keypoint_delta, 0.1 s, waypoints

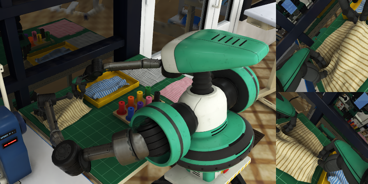R -249 904 1254, 0 100 1, -83 -1 55, 0, tips 15 41 123, 23 54 125, 6 53 124, -10 43 56, -22 42 51. L -380 949 1133, -2 100 5, 50 5 -87, 15, tips 15 -32 124, 24 -62 125, 6 -62 125, -10 -40 66, -22 -39 60. Base. Camera 1764, 2 57 82, 100 -4 0

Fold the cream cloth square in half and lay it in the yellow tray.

R499501501501500498501500498t502517493i498491497m499492496r499500501l500500500 L497499502507500491501502500t500504500i500496500m500496500r500500500l500500500 B500500500
